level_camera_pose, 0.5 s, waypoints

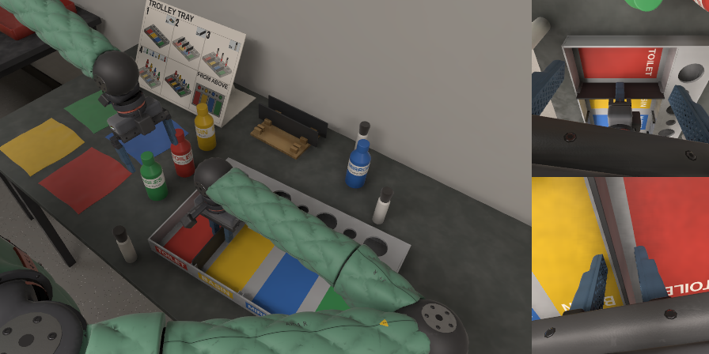R -108 881 596, 0 100 0, -84 1 54, 30. L -265 699 699, 18 98 -11, 72 -5 70, 110. Base. Camera 922, 0 75 67, 100 0 0
R473720399500600500416501554030 L434675425518598489572495570110 B500500500

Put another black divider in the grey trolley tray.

R474700402500600500415500553030
